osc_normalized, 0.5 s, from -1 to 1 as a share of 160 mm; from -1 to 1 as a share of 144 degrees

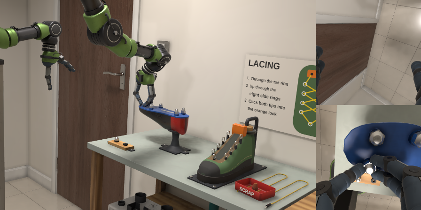R 591 -83 958, 0 0 -100, 32 -95 0, 7, tips 0 -13 144, 12 12 146, -12 10 145. L 363 264 1036, 53 8 -85, -84 -13 -53, 126, tips 0 75 145, 12 -74 147, -12 -74 147. Base. Camera -551 -1372 1287, 68 71 -19, 73 -68 6

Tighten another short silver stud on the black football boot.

[0.007, 0.003, -0.004, 0.003, 0.000, -0.150, 1.00, 0.000, 0.038, -0.025, 0.000, -0.033, -0.019, 0.000, -0.040, -0.022, 0.000, 0.000, 0.000, 0.000, 0.000, 0.000, -1.00, 0.000, 0.000, 0.000, 0.000, 0.000, 0.000, 0.000, 0.000, 0.000, 0.000, 0.000, 0.000]
